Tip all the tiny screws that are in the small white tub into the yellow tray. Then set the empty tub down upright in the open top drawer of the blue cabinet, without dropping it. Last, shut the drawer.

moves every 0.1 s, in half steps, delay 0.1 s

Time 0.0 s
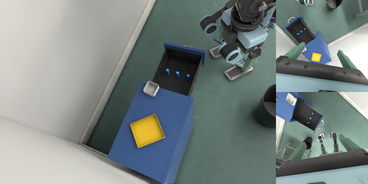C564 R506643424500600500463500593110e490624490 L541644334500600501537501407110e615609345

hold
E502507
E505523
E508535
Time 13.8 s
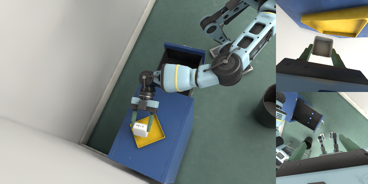C564 R506643424500600500463500593110e490624490 L456719299474533409596500473059e544680340

L503488504489500504500
L501488503490500502500
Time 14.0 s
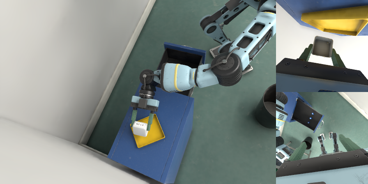C564 R506643424500600500463500593110e490624490 L456718300473527407596500473059e544680340

L501488503492500503500
L501490503492500503500
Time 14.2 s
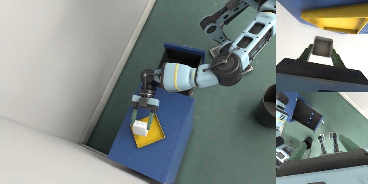C564 R506643424500600500463500593110e490624490 L456717300473523407596500472059e544680340

L502492501493498501500
L500494500495500502500
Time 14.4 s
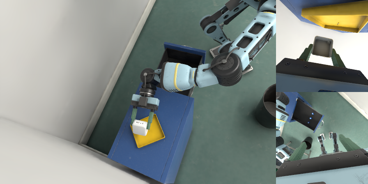C564 R506643424500600500463500593110e490624490 L456716301473521406596500472059e544680340

L500494500
hold
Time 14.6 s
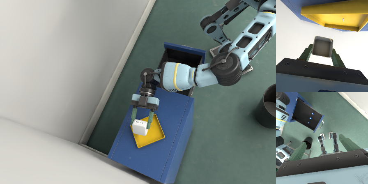C564 R506643424500600500463500593110e490624490 L456715301473519406596500473059e543681341

hold
hold
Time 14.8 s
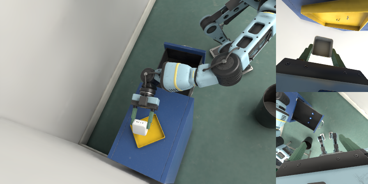C564 R506643424500600500463500593110e490624490 L456715301473519406596500472059e544680340

hold
hold
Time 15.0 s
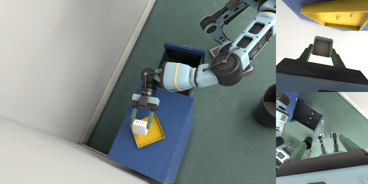C564 R506643424500600500463500593110e490624490 L456715301473519406596500472059e544680340

hold
hold
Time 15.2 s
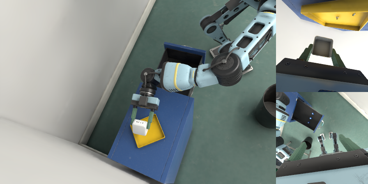C564 R506643424500600500463500593110e490624490 L456715301473519406596500472059e544680340

hold
hold
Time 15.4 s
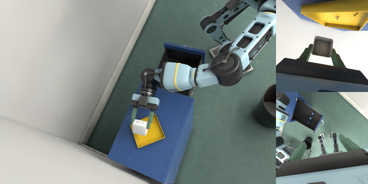C564 R506643424500600500463500593110e490624490 L456715301473519406596500472059e544680340

hold
hold
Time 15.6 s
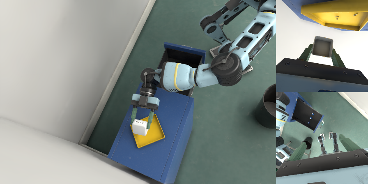C564 R506643424500600500463500593110e490624490 L456715301473519406596500472059e544680340

hold
hold
